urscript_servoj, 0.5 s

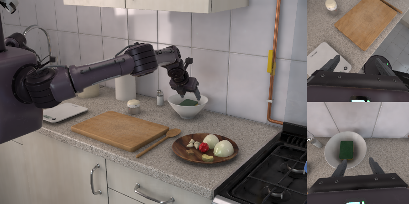R joints 107 39 -120 67 -40 2 -63, 762 -294 135, 65 7 -76, 12 -99 1, 68. L joints 73 77 -59 140 -72 4 -79, 394 161 144, 31 -41 -86, -81 -59 0, 110. Torso joints 746. Camera -578 -1154 668, 74 59 -33, 62 -79 -2
servoj([1.8757, 0.6840, -2.0902, 1.1684, -0.6993, 0.0426, -1.1053]) # right
rq_move(97) # right
servoj([1.2817, 1.3420, -1.0239, 2.4388, -1.2550, 0.0680, -1.3841]) # left
rq_move(0) # left
set_torso([0.746])

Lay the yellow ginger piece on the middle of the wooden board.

servoj([2.0049, 1.0518, -2.1583, 1.4195, -0.7214, 0.1734, -1.4298]) # right
servoj([1.2817, 1.3396, -1.0245, 2.4371, -1.2566, 0.0665, -1.3839]) # left
